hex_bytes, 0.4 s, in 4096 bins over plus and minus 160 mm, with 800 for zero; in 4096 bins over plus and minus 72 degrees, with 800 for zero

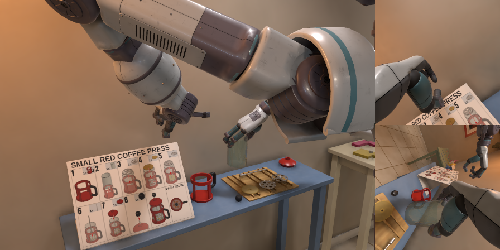R 203 460 1250, -34 80 49, -82 0 -57, 78, tips 22 9 153, 30 108 155, 6 107 155. L -107 353 1105, -30 85 44, 30 52 -80, 12, tips 24 -35 133, 26 -81 135, 8 -54 93. Base. Camera 699, -1 29 96, 100 3 0

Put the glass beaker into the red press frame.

753C46914780800751779800800800800800800800800800800800800800800800E6B800800800800800800800800800800800800
